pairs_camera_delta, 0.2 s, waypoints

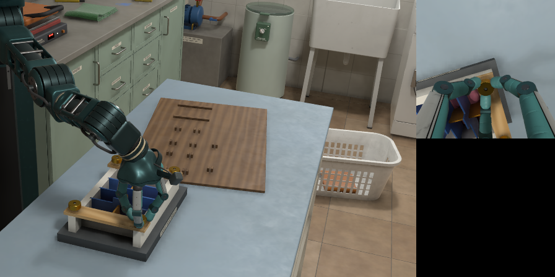R -144 169 1260, -3 92 39, -88 15 -44, 21, tips 0 -17 151, 16 9 151, -18 10 151. Base. Camera 800, 8 -90 -44

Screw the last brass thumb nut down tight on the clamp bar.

position x=+0 y=-1 z=+0 rotation rx=-2.0 ry=+22.8 rz=+11.0 grip=-16 thumb thumb_x=+0 thumb_y=+22 thumb_z=-13 index index_x=-28 index_y=-17 index_z=-20 middle middle_x=+26 middle_y=-14 middle_z=-17 | base forward=+0 left=+0 turn_left=+0.0
